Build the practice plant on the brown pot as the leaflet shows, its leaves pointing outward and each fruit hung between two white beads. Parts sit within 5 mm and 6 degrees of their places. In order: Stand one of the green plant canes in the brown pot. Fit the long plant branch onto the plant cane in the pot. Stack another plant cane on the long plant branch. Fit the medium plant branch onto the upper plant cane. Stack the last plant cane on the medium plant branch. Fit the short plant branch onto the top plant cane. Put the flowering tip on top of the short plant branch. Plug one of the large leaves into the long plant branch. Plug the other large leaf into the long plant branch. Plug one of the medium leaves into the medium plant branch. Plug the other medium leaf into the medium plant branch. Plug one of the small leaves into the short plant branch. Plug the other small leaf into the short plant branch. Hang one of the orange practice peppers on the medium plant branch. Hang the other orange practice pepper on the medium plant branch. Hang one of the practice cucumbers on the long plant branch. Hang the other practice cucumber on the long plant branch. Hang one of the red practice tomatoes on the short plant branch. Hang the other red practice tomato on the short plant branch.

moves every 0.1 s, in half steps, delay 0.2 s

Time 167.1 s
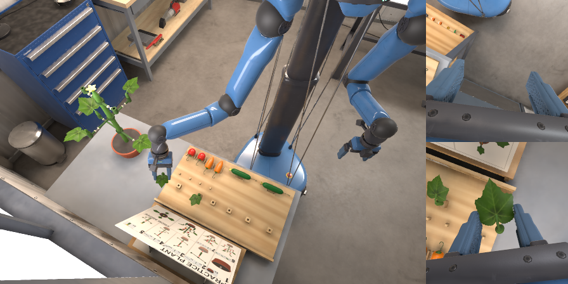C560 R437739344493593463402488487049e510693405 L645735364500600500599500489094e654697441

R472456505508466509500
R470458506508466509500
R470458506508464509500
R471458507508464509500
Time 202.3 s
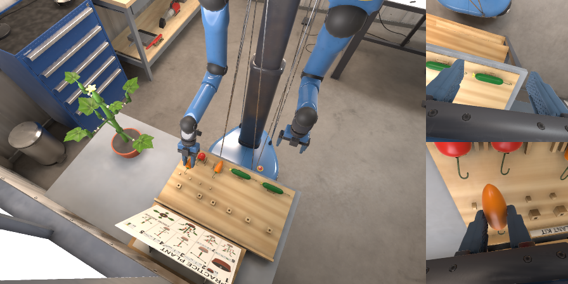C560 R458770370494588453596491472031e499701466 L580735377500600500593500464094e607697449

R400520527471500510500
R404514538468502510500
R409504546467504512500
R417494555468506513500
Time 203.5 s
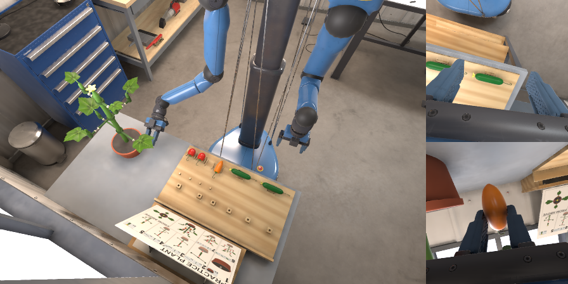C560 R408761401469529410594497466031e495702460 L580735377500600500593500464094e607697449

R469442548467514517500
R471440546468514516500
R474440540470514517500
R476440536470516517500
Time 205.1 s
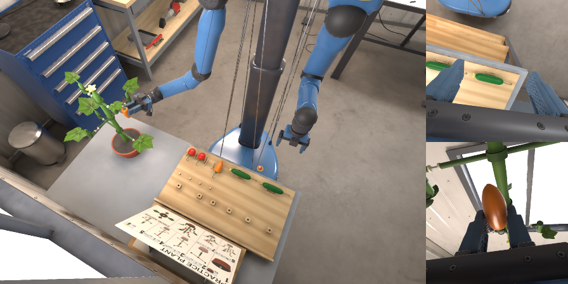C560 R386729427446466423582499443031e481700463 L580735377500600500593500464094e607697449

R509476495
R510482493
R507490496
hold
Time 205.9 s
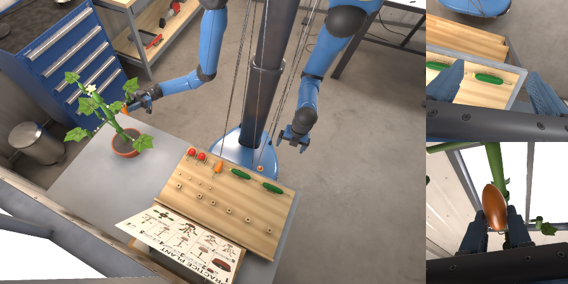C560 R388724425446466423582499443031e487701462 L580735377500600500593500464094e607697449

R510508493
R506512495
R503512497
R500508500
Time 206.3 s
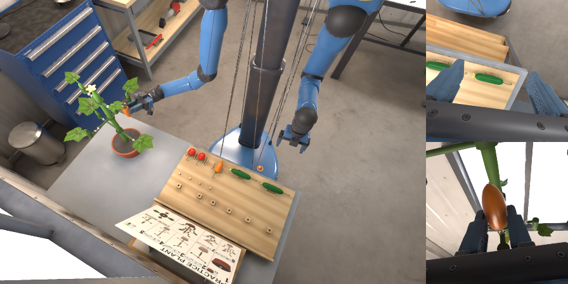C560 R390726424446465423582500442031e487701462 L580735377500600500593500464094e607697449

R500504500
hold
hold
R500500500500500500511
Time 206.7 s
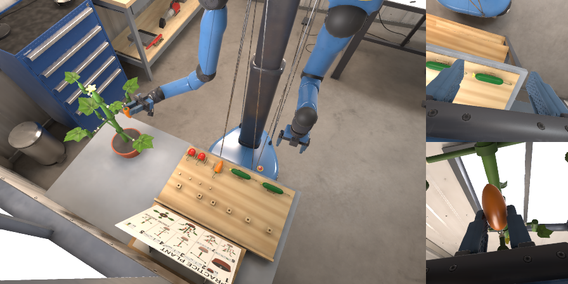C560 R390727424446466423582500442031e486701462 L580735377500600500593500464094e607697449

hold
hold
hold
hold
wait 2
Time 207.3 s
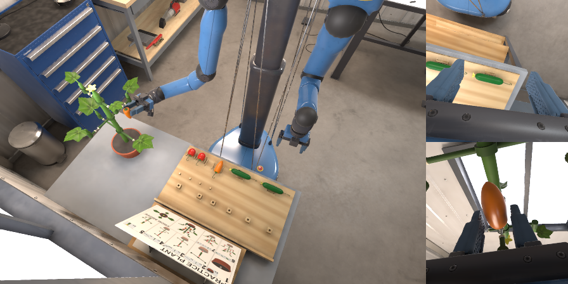C560 R390727424446466423582500442042e486701462 L580735377500600500593500464094e607697449

hold
hold
hold
R507502507 L470514500500502500500
R512506516 L438528501500504503500
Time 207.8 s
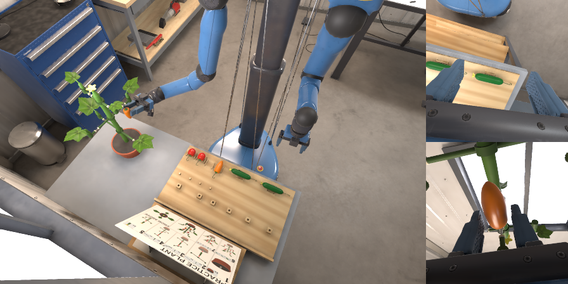C560 R390727424446466423582500442042e486701462 L580735377500600500593500464094e607697449

R519512526 L418536500500506503500
R526516533501498501500 L407542499500506503460
R543520534507490510500 L401544499500506503460
R554522529512482522500 L401544499499506501460
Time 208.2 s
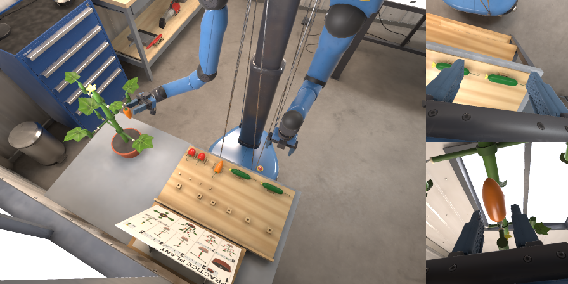C560 R394730430447466423582501443042e488701462 L563742377499600500592500461094e610699440

R560524521513480526500 L401544499499504501460
R562526511515478527500 L402544501500502500466
R565530500515476527500 L402544501
R564530490515476527500 L404544499
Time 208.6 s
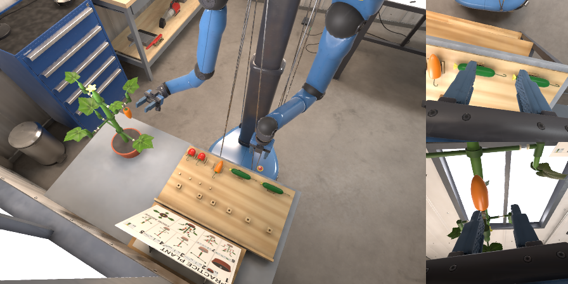C560 R407735434464466413587521456042e483700465 L542752377500600499591500458046e604701427

R562528475515476527500 L404544499
R558524465513476529500 L404544502500502500500
R553520454513476529500 L407544502
R544514445515476527500 L411544501501502501500
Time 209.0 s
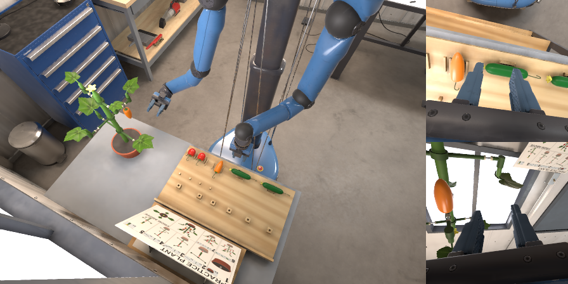C560 R421741430487470405587543474042e479700467 L521763377501600499590499457041e589701418

R540504438515478527500 L424538500
R539496434513478529500 L441530501
R535488432512480530500 L469518502
R531482430512482530500
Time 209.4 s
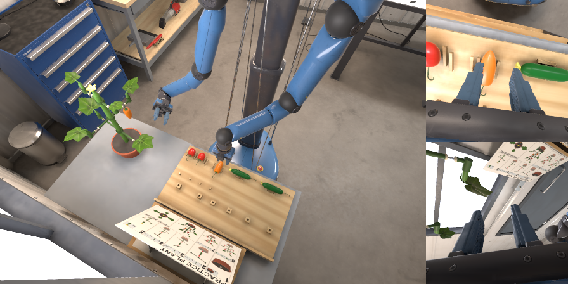C560 R430743416509480402578562494042e483701463 L504771377501600500590499457041e575698411

R529474432512482530500
R528468433512484530500
R528466433512484530500
R526462434510486532500
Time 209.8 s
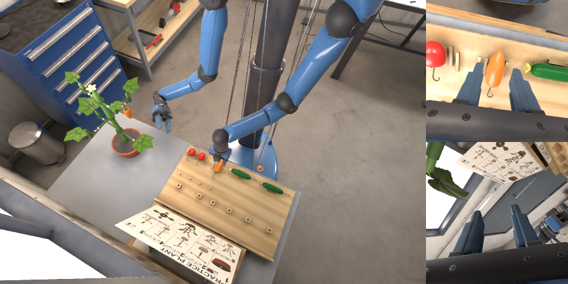C560 R437738401526493404561578511042e490701460 L503772377500600500590500457041e574698411

R525460439512486533500 L499500499500502500500
R526458443512486533500
R526456446510488534500 L500498500
R529458449509490533500
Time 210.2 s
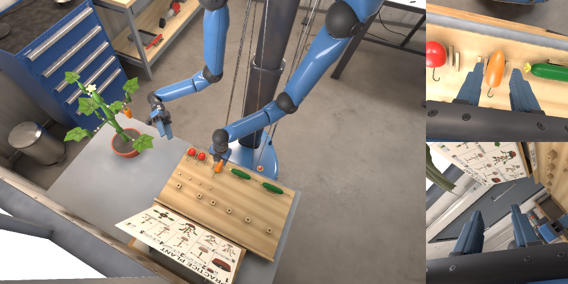C560 R443729387537510407538589524042e496702460 L503772377500600500590500456041e574698411

R529460452512490533500
R527462456512490533500
R528464460512490533500
R528466463512492533500
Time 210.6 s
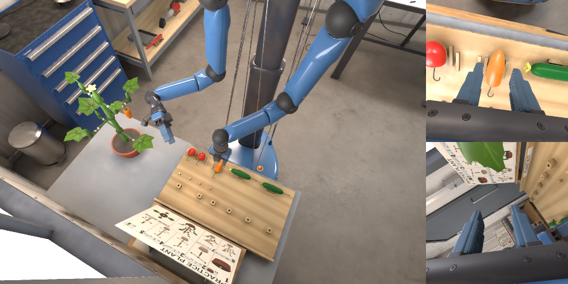C560 R449721376539527412512593534042e498702461 L503772377500600500590500456041e574698411

R528470463512492533500
R530474464512492533500
R530476467513494534500
R530480467513494534500
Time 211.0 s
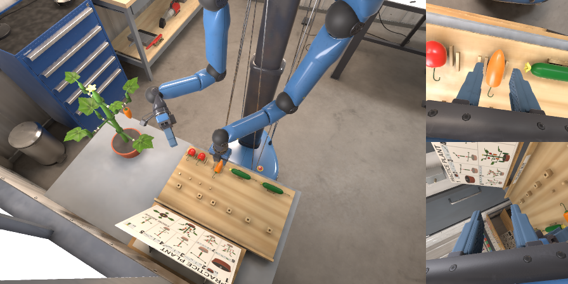C560 R455714368536545418485589543042e498702462 L503772377500600500590500456041e574698411

R528488468513494534500
R525494468513496532500
R521498472512498527500
R515500481509500522500
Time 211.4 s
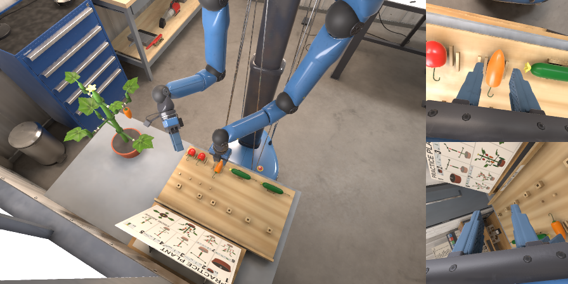C560 R462712360525561425462577551042e497702461 L503772377500600500590500456041e574698411

R509500492
R503500497
R500500500500500500500
hold
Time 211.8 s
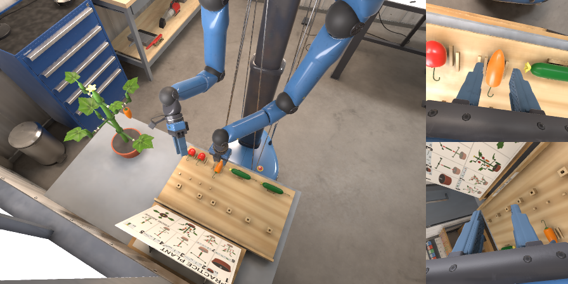C560 R464712358518567428454571554042e496702461 L503772377500600500590500456041e574698411

L500502500
L500516500501500501500
L501532501503500500500
L501540501
L500540500
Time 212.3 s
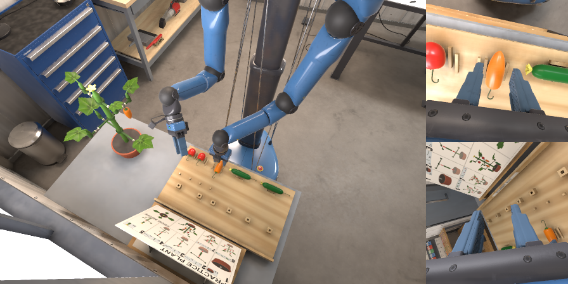C560 R464712358518567428454571554042e496702461 L503776377500600501590500456041e573698410

L499532501
L499520501
L500510500
hold
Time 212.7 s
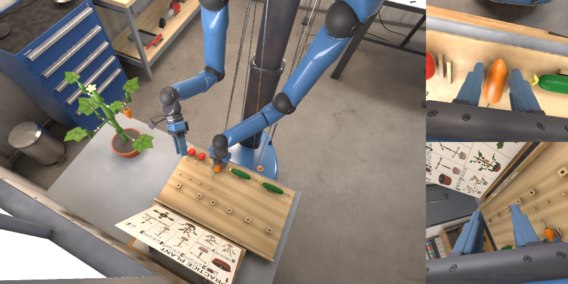C560 R464712358518567428454571554042e496702461 L503783377500600501590500456041e570697409

hold
L500498500500500500460
hold
L500500500
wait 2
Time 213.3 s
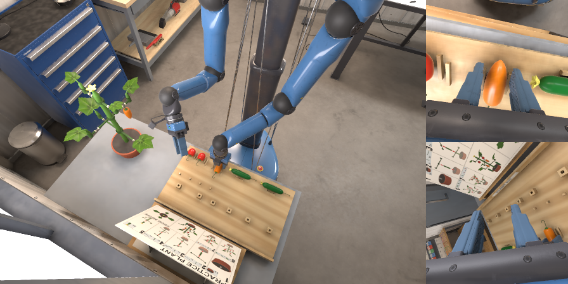C560 R464712358518567428454571554042e496702461 L503783377500600501590500456036e570697409

hold
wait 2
L501490501
L501480501
L500468500
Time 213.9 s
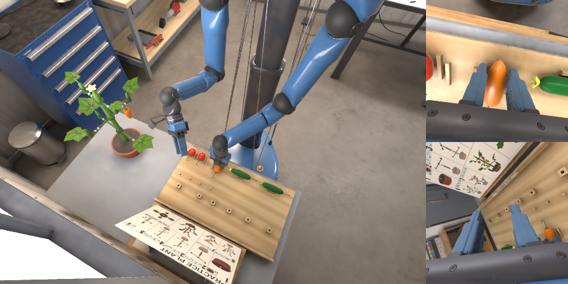C560 R464712358518567428454571554042e496702461 L503783377500600501590500456031e571697409

L500458500501502501500
L494454497504512510500
L490456493506522519500
L485456487508528523500
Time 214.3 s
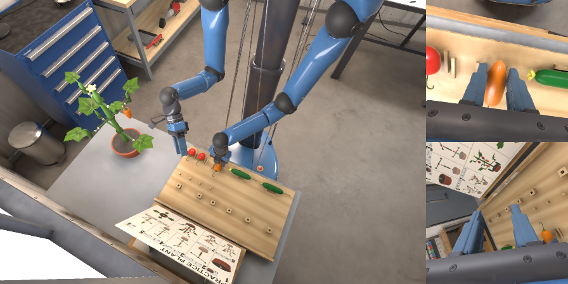C560 R464712358518567428454571554042e496702461 L503775377498600502589502454031e574698411

L481454482508530523500
L477450478508528523500
L471444475508528523500
L466436469508530523500
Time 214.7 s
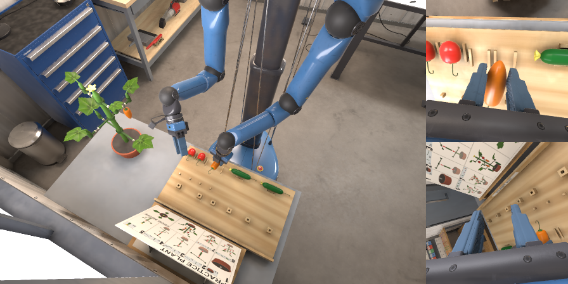C560 R464712358518567428454571554042e496702461 L499765374483598509575519437031e577698410

L462432465509530522500
L459428459510528523500
L459428459510528523500
L460432463509528522500
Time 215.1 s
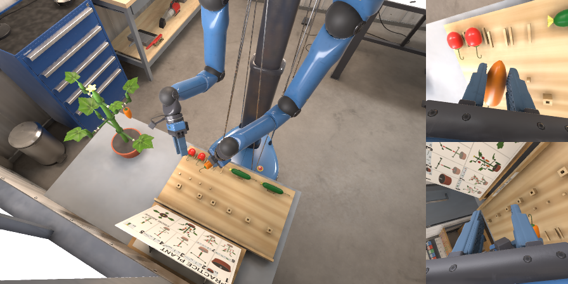C560 R464712358518567428454571554042e496702461 L491751367469593521555535424031e572696402

L462434467508528523500
L463438472509528524500
L464444476510528523500
L467450482509528522500
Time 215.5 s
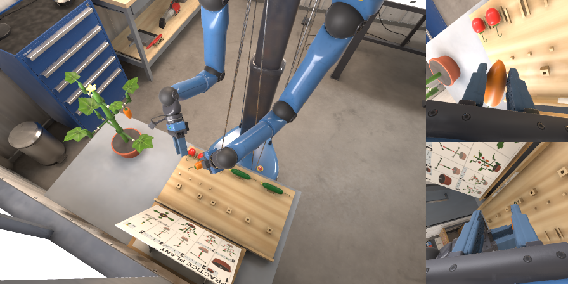C560 R464712357518567428454571554042e496702461 L482736359459584535530549418031e564690391

L468454486506528521500
L472462490506524519500
L480472494505516514500
L490484498503508509500
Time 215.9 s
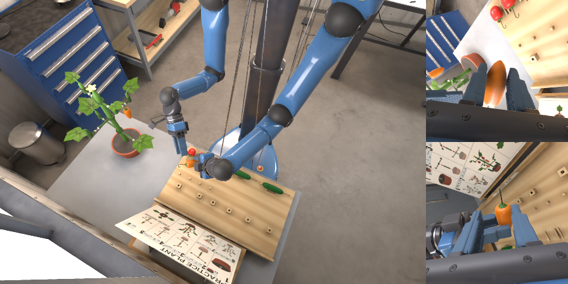C560 R464712358518567428454571554042e496702461 L475725355455574550503557418031e557682382

hold
hold
hold
hold
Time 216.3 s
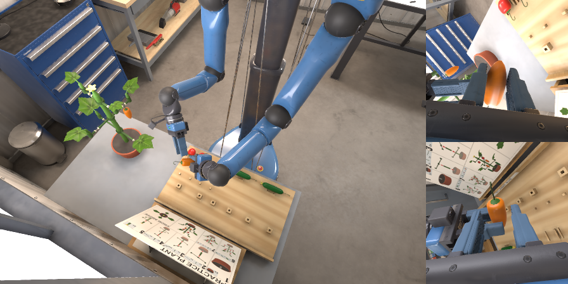C560 R464712358518567428454571554042e496702461 L473722355454571553496558419031e556680380

hold
R505510487
R508520476 L500500500
R508526471499498501500
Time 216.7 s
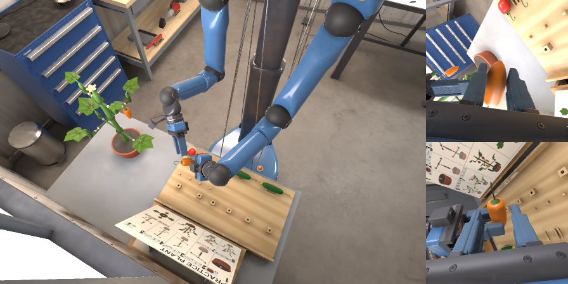C560 R464713356518567428454571554042e496702460 L473722355454571553496558419031e556680380

R508526471
R508520476500500500500
R505512485
R502506493
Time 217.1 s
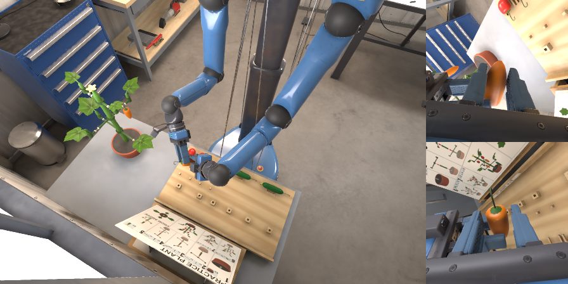C560 R466718350519566428454571553042e495702458 L473722355454571553496558419031e556680380

hold
hold
R500500503500500500460
R501500501500500500460
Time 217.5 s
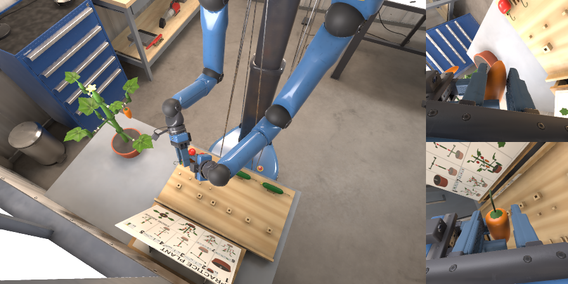C560 R466719349519566428454571553042e495702458 L473722355454571553496558419031e556680380

R500498500500500500460
hold
R500498500500500500468
hold
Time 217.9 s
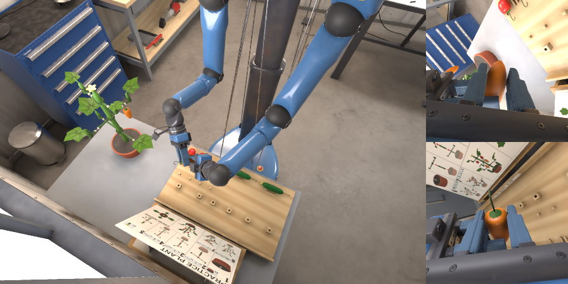C560 R466719349519567428454571553031e495702458 L473722355454571553496558419031e556680380

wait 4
L501500501500502500510
L501500501500502500508
hold
L500500500500500500500
hold
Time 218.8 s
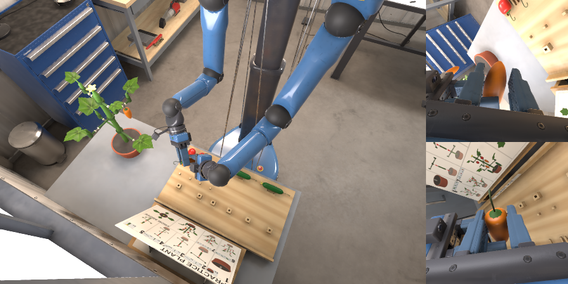C560 R466719349518566428454571553031e495702458 L473722355455571554495558419039e556680380

hold
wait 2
L506490495
L512482486
L519470477
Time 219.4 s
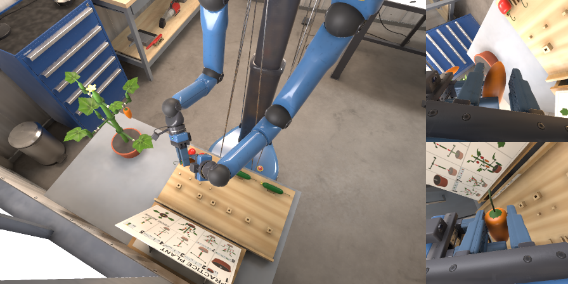C560 R466719349519567428454571553031e495702458 L474722354455571554495558419039e556680380

L529460470499498499500
L552462471496486493500
L574472477492474488500
L591492492489470485500
